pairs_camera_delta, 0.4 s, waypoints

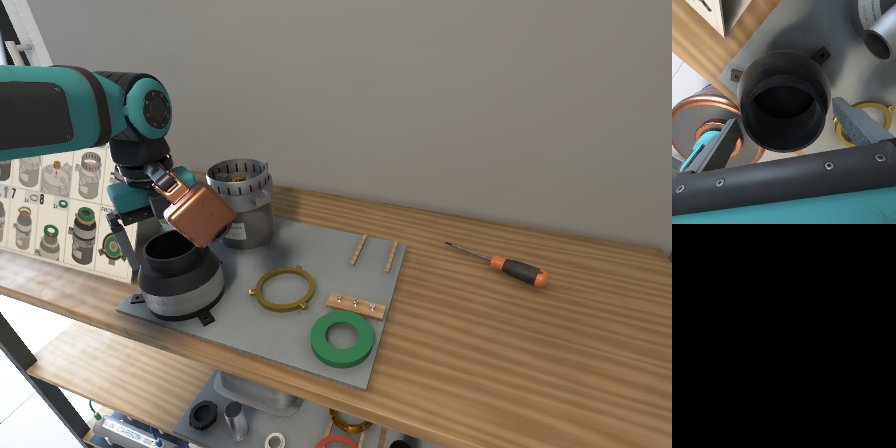R -270 36 566, 0 84 55, 75 -36 55, 110. Base. Camera 461, 0 -83 -55

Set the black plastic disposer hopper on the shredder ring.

position x=+1 y=+1 z=+1 rotation rx=+0.1 ry=+0.0 rz=+0.0 grip=-40
